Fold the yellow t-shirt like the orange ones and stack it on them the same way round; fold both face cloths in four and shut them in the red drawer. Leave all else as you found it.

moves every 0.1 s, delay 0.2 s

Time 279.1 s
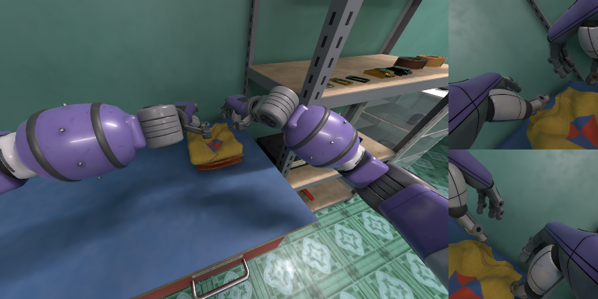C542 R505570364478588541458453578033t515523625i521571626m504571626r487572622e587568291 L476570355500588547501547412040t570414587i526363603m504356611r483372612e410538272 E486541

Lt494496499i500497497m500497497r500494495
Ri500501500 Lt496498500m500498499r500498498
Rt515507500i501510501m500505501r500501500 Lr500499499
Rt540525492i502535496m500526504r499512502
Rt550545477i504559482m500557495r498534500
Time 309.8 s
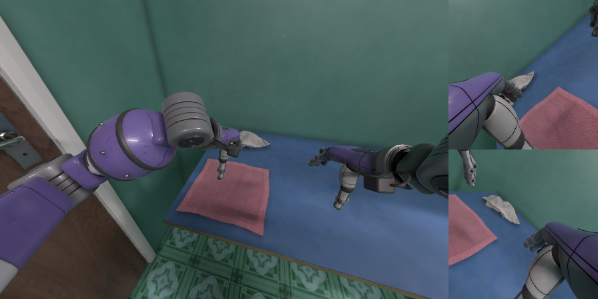C536 R563571312500598517497483598096t515488623i521606624m504607625r487607622e613563235 L505571333508598516454517413096t515512623i521394624m504393625r487393622e420558299 E514536

R470503500498501500500t500506500i500494500m500494500r500495500 L478504495498501501500t499494501i500506500m500505500r500504500
R465505500498501500500t500504500m500494500r500495500 L474506494498501501500t499494501i500504500m500505500r500504500
R461506500498501499500t500504500i500495500m500494500r500495500 L470507493498501501500t500493501i500504500m500505500r500504500
R463508499498501499500t500504500m500495500r500495500 L472508493498501501500t500493500i500504500m500505500r500504500
R464509498497501500500t500504500m500499500r500493500 L473509493498500502500t500493500i500504500m500505500r500507500
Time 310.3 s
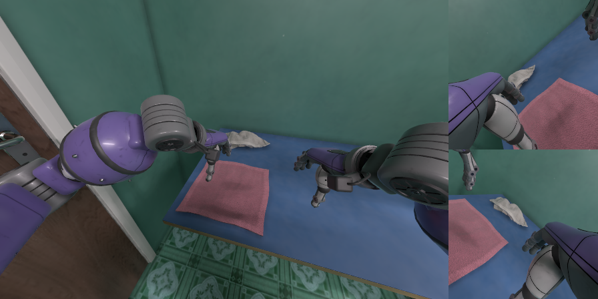C536 R546574312500599514499486599082t515498624i521594625m504596625r487598622e604567249 L493574330506599513452515414085t515504625i521405626m504402625r488401622e408558292 E514536

R467510498497501500500t500519500i500490501m500495500r500493500 L475510492497500502500i500504500m500505500r500504500
R471511497497500500500t500504500i500494500m500495500r500497500 L478510492497501501500t500496499i500505500m499505500r500506500
R475511496498500500500t500503500i500496500m500495500r500495500 L481511492498501501500t500499499i500505500m499505500r500505500
R478512496498501500500t500500499i500497499m500495500r500495500e485503511 L483512492498501502500t500498500i500505500m500505500r500507500
R481512495498501500500t500503500m500495500r500495500e491499509 L485512492498501502500t500497500i500505500m500505500
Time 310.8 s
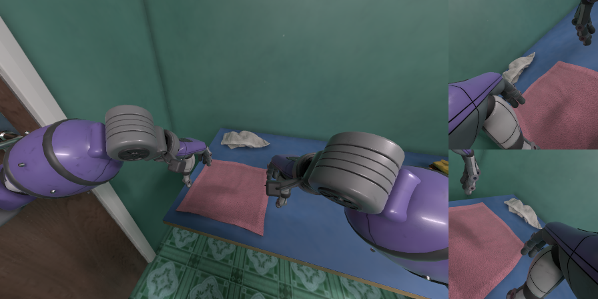C536 R530579311501600510500490600064t515509625i521586625m504590625r487590622e592571260 L480579325504600509451510414068t515495625i521413625m504410625r488410622e395554282 E514536

R484513494497501500500t500504500i500495500m500495500r500495500e495495508 L488513492498501501500t500493500i500505500m500505500r500505500
R489514493t500504500i500496500m500495500r500495500e497498504 L492514491498501501500t500492500i500505500m500505500r500505500
R493514492498500500500t500504500i500495500m500495500r500495500e497504499 L494514491498501501500t500496500i500505500m500505500r500505500
R496515491t500504500i500495500m500495500r500495500 L496515491t500497500i500505500m500505500r500505500
R497515491t500504500i500496500m500495500r500495500 L497516491t500497500i500505500m500505500r500505500
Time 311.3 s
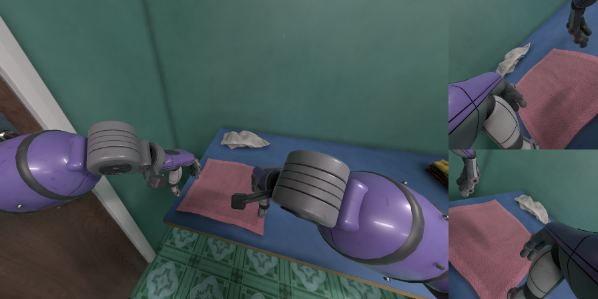C536 R522585308501600506501494600053t515513624i521580625m504583625r487582622e588571263 L474585321502600506449506414054t515488625i521420625m504417625r488417622e389552275 E514536

R498517492t500504500i500496500m500495500r500495500 L497516492t500496500i500505500m500505500r500505500
R498515494t500504500i500496500m500495500r500495500 L498515493t500496500i500504500m500505500r500505500
R499512495t500504500m500495500 L499512495501500500500t500496500m500505500r500504500
R499508496t500509499i500496500m500498500 L499508497t500495500m500503500
R500505498t500501500i501500500m500499500 L499504498t500496499i500503499
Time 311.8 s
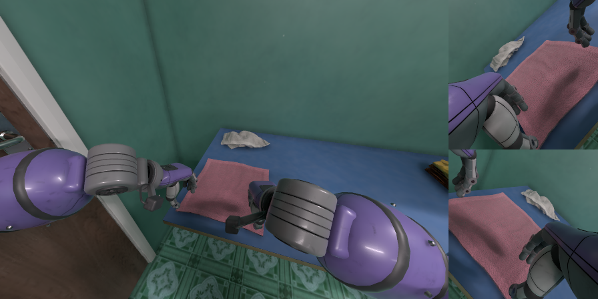C536 R521593303501600505501495600039t515519624i521573625m504575625r487574622e589575259 L473593317502600505449505414042t515483625i521427625m504425625r488425622e387552271 E514536

Rt500507499i500496500m500497500 L500502499t500490498i500506499m500503499
R500500500t500497500i500501500m500499500 Lt500499500i500499500m500500499
Li500497501m500499500
R499500500501500499500
L500500501 B500499501
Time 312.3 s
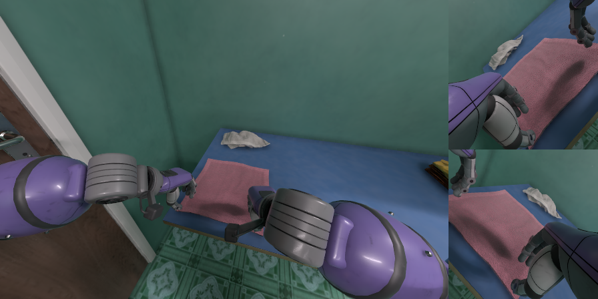C536 R521595303501600505501495600033t515523624i521571625m504572625r487573622e589576258 L473595316502600506449506414034t515477624i521429625m504428625r488427622e387553271 E514536

R498500500500501500500 L499500501500501500500 B500496503
R498499500 L498500502 B501493505
R497499500500502500500 L497500502500501500500 B501491507
R496500501500502500500 L496500503500502500500 B501489509
R494500501500502500500 L495500504500502500500 B501487510
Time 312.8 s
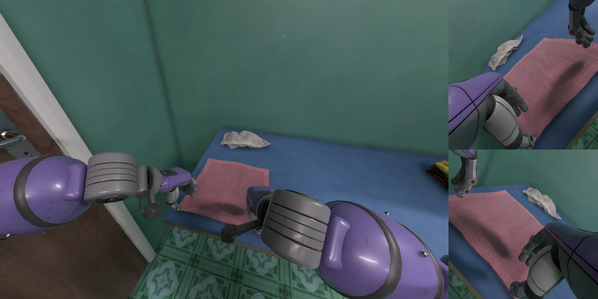C536 R520595303502600506503494600035t515521624i521572625m504572625r487573622e587576260 L472595317502600506448506415036t515478624i521427626m504427625r488427622e386552270 E514536

R495500500500502500500 L496499504500502500500 B502486511
R495500500500502500500 L497500504500502500500 B502485512
R493500501500503500500 L495500505500502500500 B502485512
R494500500500503500500 L495500505500503500500 B501485512
R494500500500502500500 L495500504500503500500 B501485512
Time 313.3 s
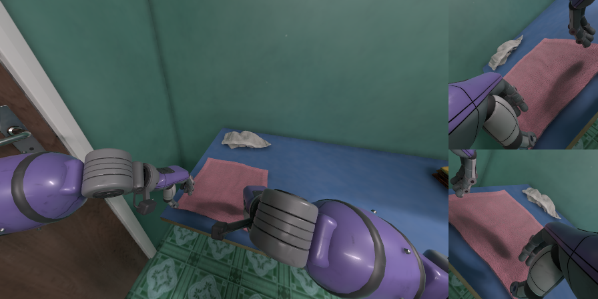C536 R517595303502600506507494600035t515521624i521572625m504572625r487573622e583577262 L469595319502600506444506417036t515478624i521427626m504427625r488427622e384549268 E514536

R494501500500502500500 L495500504500502500500 B501486511
R495500501500502500500 L496500504500502500500 B501488510
R496500501 L497500503 B501490508
R496500501500501500500 L497500503500501500500 B501492506
B501494504
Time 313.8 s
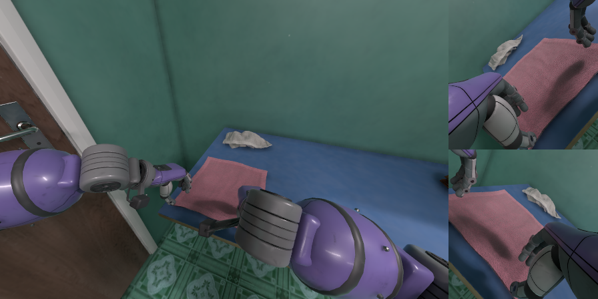C536 R514595303502600506510494599035t515521624i521572625m504572625r487573622e579578264 L467595321502600506441506420036t515478624i521427626m504427625r488427622e383547266 E514536

R499500500500501500500 L499500501
hold
L499500500
hold
hold
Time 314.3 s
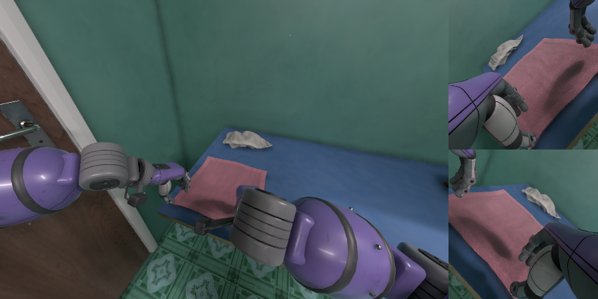C536 R513595303502600506512494599035t515521624i521572625m504572625r487573622e578578264 L467595322502600506440506420036t515478624i521427626m504427625r488427622e383547267 E514536

R500502499m500501500 L500502500t500501500
R499504498i500501500 L499505499
R498506497500500501500 L499507499500500499500t500501500
R498508496t500499500r500501500 L499508499t500501500i500499500m500499500r500499500
R499509497501500501500 L499509499499500499500
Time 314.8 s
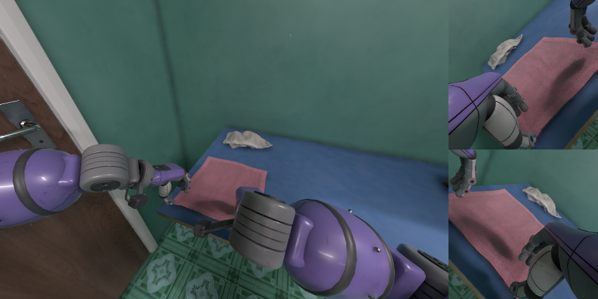C536 R513597302501600506512494599036t515521624i521573625m504573625r487573622e578579264 L467597322503600506440507420037t515479624i521427626m504427625r488427622e383547266 E514536

R500509498 L499509499
R500509499 L500509500
R500509500 L500509500
R500508500 L500508500
R500506500 L500506500
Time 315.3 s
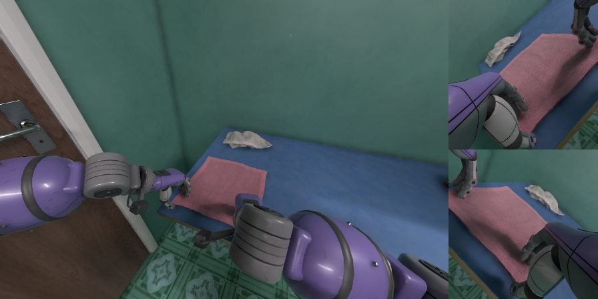C536 R513602302501600506512494599037t515521624i521573625m504573625r487574622e579582261 L466602321504600505440506420038t515479624i521426626m504426625r488426622e383548266 E514536

R500503500
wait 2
R500502501t500501500r500495500 L500502501t500498500i500503500r500505500
R501502502t500508499i500496500m500498500r500494500 L501502501t501492499i500505499m500502500r500507500
Rt501520496i500490498m500495499 L501502502t501483497i500510498m500504499
R501502502t502524494i500487497m500493498 Lt502478494i500513497m500507498r500503500
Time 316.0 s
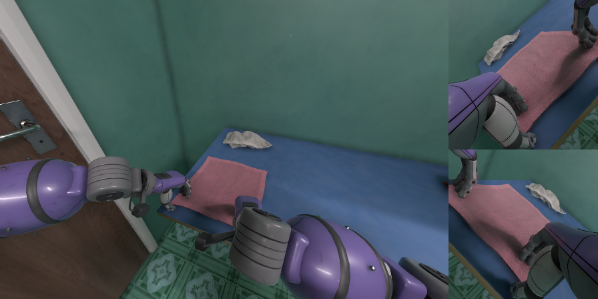C536 R513603302501600506512493599037t515521624i521573625m504573625r487572622e579582260 L466603322504600505441506420037t515479624i521428626m504427625r488428622e383549266 E514536

Rt503527490i499483495m500490497r500497500 Lt502478492i500514496m500508498r500503500
R500501501t501512496i500491498m500493499r500496500 L500501501t501485495m500507499r500504500
Rt500504500m500495500r500494500 Lt500494499i500506499m500505500r500504500
R500500502t500500501i500496500r500495500 L501500501t500497500i499505499r500504500
Rt499498502m500498501r500495500 L501500501t500499500i499505499m500502500r500504500
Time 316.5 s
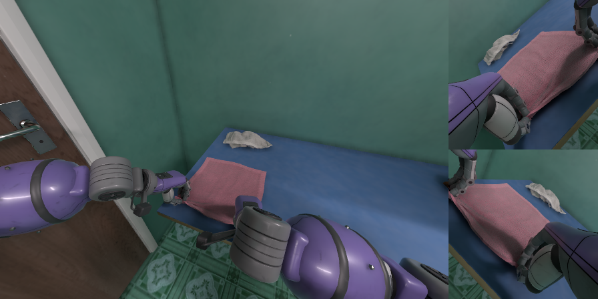C536 R513603303501600506512493599000t517546618i521559623m504563623r487565622e580582260 L467603322504600505441506420002t517456619i521441623m504436623r488436622e383550266 E514536

R500501502t499497502i500497500m500498501r500496500 Lt499500501i500504500r500504500
Rt499495502i500499500r500497500 L500501502t500502501i500503500
R501501501t499496502r500497500 Lt500500501i500503500m500502501r500502500
R501501501t499496502 L500501502t500498500i500504499r500502500
R501501502t500499501i500499500m500499500 L501501502t500495499i500505499m500502500
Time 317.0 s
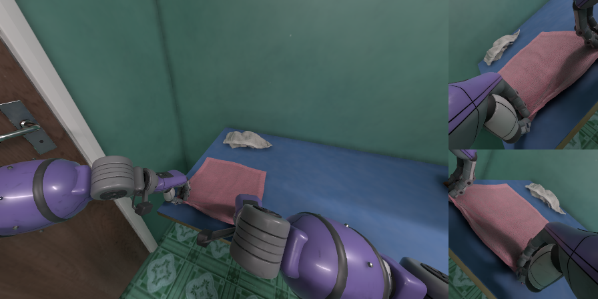C536 R513603303501600507512493599001t516543620i521558623m504560624r487559622e580582260 L467603323504600505441506420002t516458621i521442624m504438623r488441622e384550267 E514536

Rt500506498i500495499m500497499 Lt501491497i500507498m500504499r500502500
Rt501508497r500499500 L500501502t500492497r500502500
R500501501t501512496i500492498m500496499 Lt501490496i499508497m500503499
Rt503523488i499485494m500493497r500499500 Lt502478489i499515494m500506498r500502500
Rt504529483i499481491m500490496r500499500 Lt504470483i499520491m501508497
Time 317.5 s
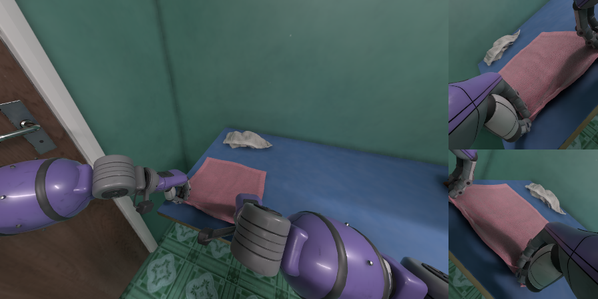C536 R513603304501600507512493599000t516543621i521557624m504558624r487556622e580582260 L467603323504600505441506420000t517457621i521443624m504442623r488444622e384550267 E514536

Ri499480491r500498500 Lt504469482i499521490m501508497
Rt504526484m500494498r500498500 Li500523490r500502500
Rt505527484i502479491m501494498r500498500 Lt506469481m500506497
Ri501478490m501494498r500498500 Li501524489m500507497r500502500
Rt505528483i501477490r500498500 Lt505469481i501525488r500502500
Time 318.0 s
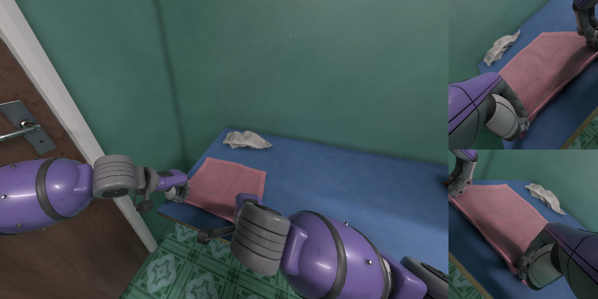C536 R513603304501600507512493599000t515548620i518556624m504551622r487554622e580582260 L467603323504600505441506420000t515455621i519443625m505448622r488446622e384550267 E514536

Rm500494497r500498500 Lt505474484
R500502500t504529482i498476489m500496499r500498500 Li499525488m500504499
R500500500499499500500r500498500 L500500500r500501499
R500497500498499500500t504530481m500497499r500498500 L500497500499500501500t505473483i499526488
R500494501497500500500i498475489 L500493501498500502500m501505498r500502500
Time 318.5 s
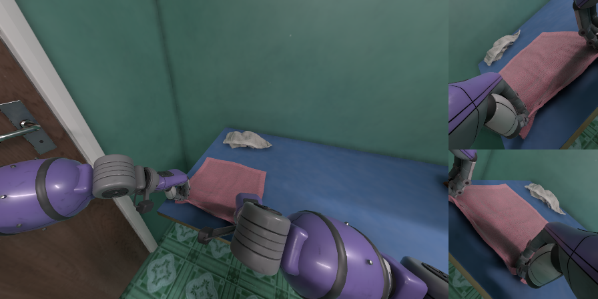C536 R513603304500600506512494599000t517548621i521556625m505546621r487551622e580582261 L467603323504600505441506420000t516450620i520443625m504451621r488449622e384550267 E514536

R501490502496500501500i498475488 L501489502497500502500i499527487
R501487503496500501500t504531480m500497499r500499500e499490509 L501487502496500502500i497526487
R501487503495500501500t505527482e501486511 L501487502495500503500
R501487503495500501500i498475487e502485510 L501488503495500503500
R502487504495500502500t505527483r500499500e503486508 L502488504495500502500r500499500
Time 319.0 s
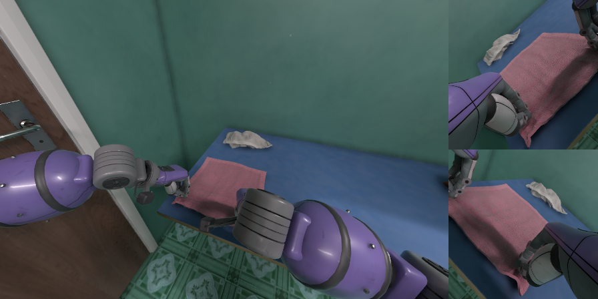C536 R513598305499600499512501599000t515552619i521555626m504545621r487549622e579578264 L467598324500600499441499420000t516446619i522444626m505451622r488450622e386551270 E514536

R502489504496500502500r500502500e503487507 L502489504496500502500
R502492504496500501500e504488506 L501491503497500501500
R502495502i498474487e503491503 L501494502498500501500t504477484
R501497501t505523485i498477489m501498499 Lt503484489i498521491m499503499
Rt503516490i499481492m501500500 Lt501491494i499516494m499500500
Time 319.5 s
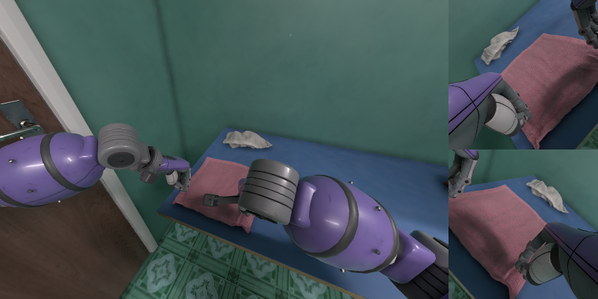C536 R514593306497600492511508599000t515552620i521556626m504545621r487550622e581571267 L468593325497600493441492420000t516446619i522444626m505451622r488450622e389552275 E514536

Rt502508494i499486495m500502501 Lt500499498i500511497m499498502
Rt499499499i496494498m500504502 Lt499506501i500506499m499495503
Rt499491503i497504502m500504502 L500500500t498510502i499502500m499494503
R500500501t499489504i500504503m500505503r500501500 Lt498510502i500501500r500498500
R500500501501500500500t499483505i501507503m500508503r500505500e504493502 L501500501t499512503i500496501m499494502r500494500
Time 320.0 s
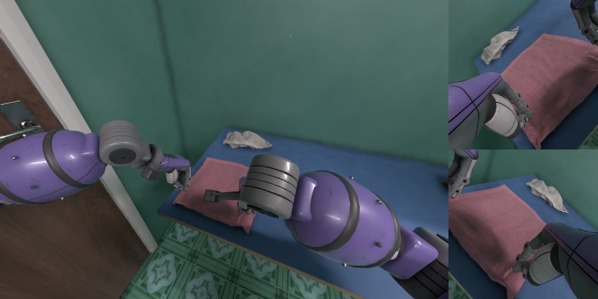C536 R514593306497600492511508599000t515556617i522549624m504547622r487551622e581571267 L468593325497600492441492420000t515453619i522446626m503449624r488449622e389552275 E514536

R501500502t498478505i502510503m499511503r500507500e505490503 L501500502501500499500t500510503i500494501m500495501r500493500
R501500503502500499500m499510504r500505500e505491502 L502500503502500499500t500508502i499493500m501495500r500492500
R500501503t497476505i502513503m499513504r500507500e502495501 L502501503502500499500t501506502i499495500m501495500r500494500
R501501503502500499500t497480505i502510502m499512505r500502500 L502501503502500499500
R501502503502500500500t497475505i503514503m499512504r500506500 L502502502502500499500t501505501i500495500m500495500r500495500
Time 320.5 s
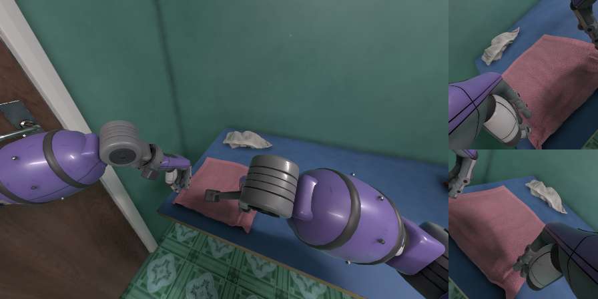C536 R515593307498600494511506599000t515552615i523551626m504547621r487557622e582568268 L469593326498600494440494420011t514466623i522440627m503441625r488441622e389553275 E514536

R500501503503500500500t499492501i500505501m500505501r500502500 L502502502503500499500t500502500i500498499m500498500r500497500
R500502503503500499500t501492501i499508500m500509500r500507500 L502502502503500499500t500505500i500494499m500494500r500494500
R501503502502500499500t501499502i498502499m500504500r500502500 L501502502502500499500t500501501i499499499m500498500r500498500
R501503502502500499500t501494502i498506498m500507500r500507500 L501503501502500499500t500506501i499494500m500493500r500493500
R501503501502500499500t501500502i498503498m501501500r500501500 L501504501502500499500t501502501i500498500m500498500r500497500
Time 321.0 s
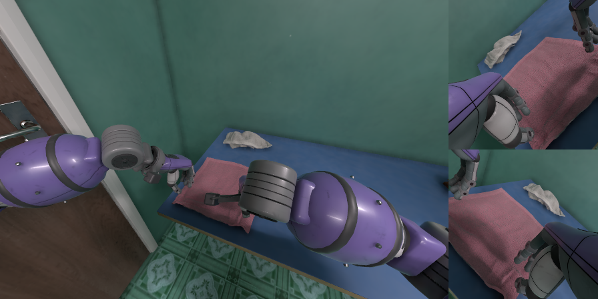C536 R515594309499600498511502599023t512527621i525565629m503564626r487565622e583568268 L470594328499600498440498420023t514472624i522434626m504434626r488434622e389553274 E514536

R500503501503500500500t501495501i499509499m501506500r500506500 L500504501502500498500t501507500i500493500m500493500r500493500
R500504501503500500500t501500501i499502499m500501500r500501500 L500504501502500498500t500501500i500500499m501500500r500499500
R500506500t501495501i499505499m500506500r500506500 L500505500502500499500t500505500i500495500m500495500r500495500
R500508500501500499500t501499501i499500499m500502500r500501500 L500507500t500501500i500499500m500499500r500499500
R500511500t501494501i499506499m500507500r500506500 L500510500501500500500t500506500i500493500m500493500r500494500
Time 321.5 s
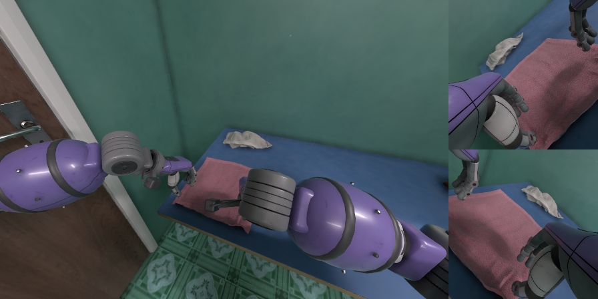C536 R515596310500600503511497599032t514523624i522571627m504570626r487570622e584569267 L470596328502600502440503420034t515478625i521429625m504429626r488428622e388553273 E514536

R499513500t501493500i499507499m500507500r500507500 L500513500t500506500i500494500m500494500r500494500
R500512500i500506499 L500513500r500495500
R500511500 L500511500
R500508500 L500508500
R500505500 L500505500
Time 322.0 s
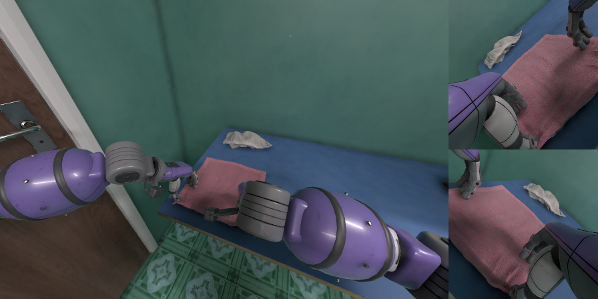C536 R515602310501600503511497599049t515515624i521579625m504579626r487579622e584572265 L470602328502600503440504420049t515485625i521421626m504421626r488420622e388555272 E514536

L500503500
R500502500
hold
Lt500501500
Rt500502501i500498500m500498500r500498500 Lt500498500m500501500r500503500
Rt500506500i500497500m500498499r500494500 Li500502500m500502500r500502500
Rt501512499i500494500m500496499 L500503500i500501500m500501500r500502500
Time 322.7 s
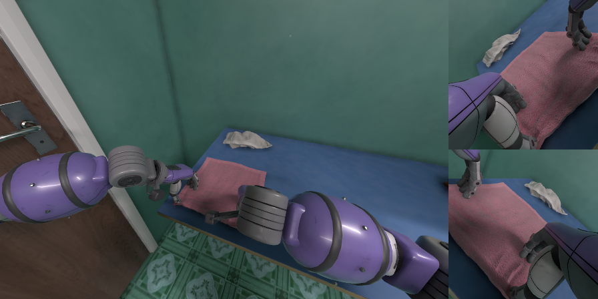C536 R515603310501600503512497599049t515514624i521579625m504579626r487579622e584573265 L470603329502600503440504420049t515485625i521421626m504421626r488421622e388556272 E514536

Rt501516498i500493499m500496499r500495500 Lt501493499i500503499m500502499r500505500
Rt501510498r500497500 Lt501488498i500506499m500503499
Rt500504500m500496500r500496500 Lt501489498i500505499r500504500
Rt500499500i500499500r500496500 Lt500494499i500502500m500502500r500503500
Rt500497501 Lt500499500i500501500m500502500r500503500
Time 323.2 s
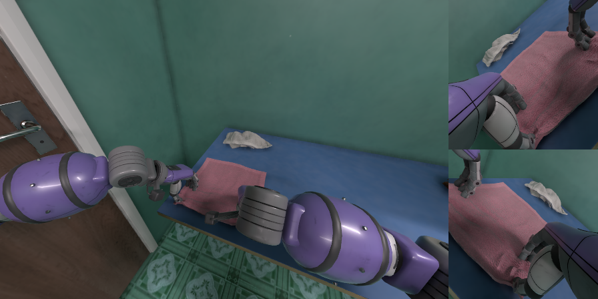C536 R515603310501600503512497599029t516528623i521571624m504574624r487571622e584573265 L470603328502600503440503420036t515477623i521427625m504424625r488427622e388556272 E514536

Rr500498500 Lt500501501i500500501
Rt499496501i500501500m500500501r500501500 Lt500502501m500501500r500500499
Rt499493501i500503500m500502500r500505500 Lt500504501i500498500m500500501r500497500
Rt499492501i500504501m500503500r500507500 Lt500506501i500498500m500499500r500495500
Rt500492501m500503500 Lm500499500
Rt500492501 Lt500507501
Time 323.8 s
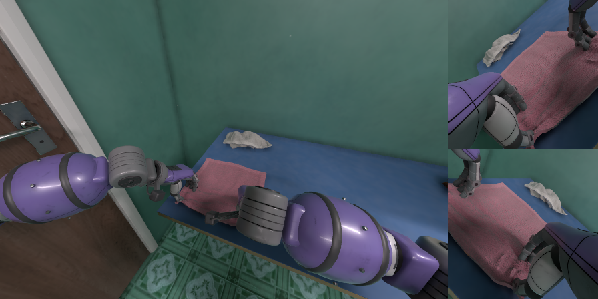C536 R515603310501600503512497599035t515523624i521574625m504574625r487574622e584573265 L470603329502600503440504420036t515477624i521426625m504425625r488426622e388556272 E514536

R500502500t500498501r500498500 Lt500503501i500501500m500502500r500501500
Rt500498501i500498500m500498500r500498500 Lt500497500i500502500m500501500r500506500
Rt500503500m500499500r500495500 Lt501492499i500505500m500502500
R500502501t501508499i500495499m500498500r500495500 Lt501488498i500506499m500503499
Rt501513497i500493498m500497499 L500502501t501488498i500506499m500504500r500502500
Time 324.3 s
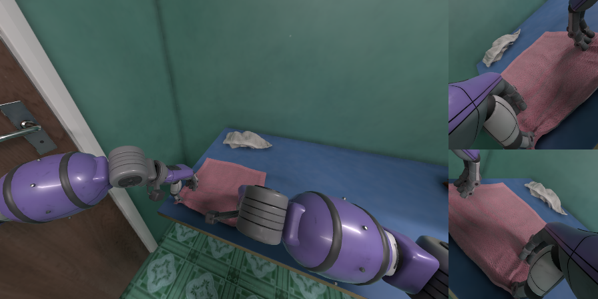C536 R515603310501600503512497599037t515522624i521573625m504574625r487573622e584573265 L470603329502600503440504420034t515476624i521428625m504426625r488429622e388556272 E514536

Rt502520495i499489498m500494499 Lt501489497i500507498m500505499r500503500
Rt501515496r500498500 Lt500495499i500504500r500503500
Rt500506499i500496500r500497500 Lt500501501i500501500m500502500r500503500
Rt499498501m500498500r500496500 Lt499504502i500499501r500503500
Rt499496502 Lt499504501r500501500
